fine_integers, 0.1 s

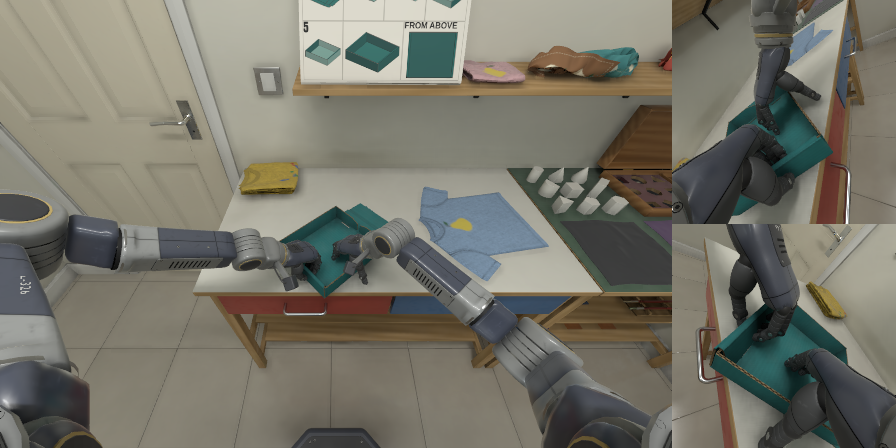R 545 -39 818, -2 -3 -100, 73 68 -3, 96, tips 15 -13 123, 21 106 124, 4 107 125, -13 107 122, -28 104 102. L 516 76 829, 4 -4 -100, -67 74 -5, 15, tips 15 -36 123, 18 -66 125, 3 -66 125, -12 -65 121, -28 -62 110. Base. Head 0 46. Camera 113 -1 1444, 70 0 -72, 0 -100 0
54489,-3854,81828,-12569,-28749,477,9600,1457,-1262,12284,2094,10586,12415,417,10657,12479,-1258,10730,12191,-2759,10400,10240,51569,7556,82905,-11242,29093,-776,1467,1489,-3616,12252,1818,-6552,12503,342,-6614,12521,-1215,-6522,12149,-2762,-6175,10961,0,0,0,-13,7995

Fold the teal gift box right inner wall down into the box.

54124,-4044,80670,-12457,-28465,1192,9600,1461,-1272,12326,2087,10585,12427,316,10150,12773,-1251,10726,12195,-2771,10491,10218,51576,7782,82885,-11340,29087,-678,16,2020,-6929,10446,1961,-4017,11520,434,-5174,11930,-1157,-5975,11981,-2762,-5875,10861,-2,1,1,-8,7970
